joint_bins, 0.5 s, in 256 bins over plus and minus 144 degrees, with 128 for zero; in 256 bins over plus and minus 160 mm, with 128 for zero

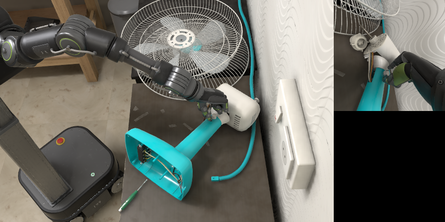R joints 139 49 -41 60 29 -28 -77, 398 -661 108, -15 -29 -94, 97 -22 -8, 14, tips 16 30 113, 18 71 113, 7 50 70, -12 46 63, -26 44 58. Torso joints 708. Camera -128 -1172 1102, 34 51 -79, 72 -69 -13

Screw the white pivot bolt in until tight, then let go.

138 142 134 120 120 115 95 46 128 128 128 128 128 128 128 128 128 128 128 128 128 128 128 128
